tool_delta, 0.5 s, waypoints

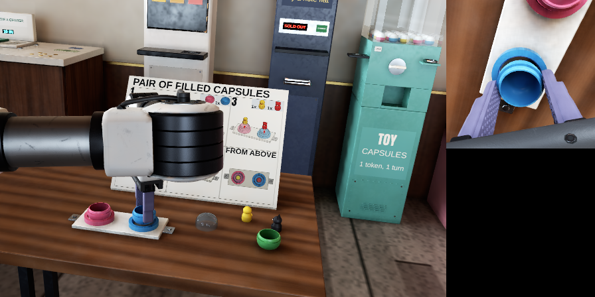R -139 456 824, 0 100 0, -42 0 91, 46. Base. Camera 497, 2 35 94, 100 -6 0

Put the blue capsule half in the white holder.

R500500508500500500517 B500500500
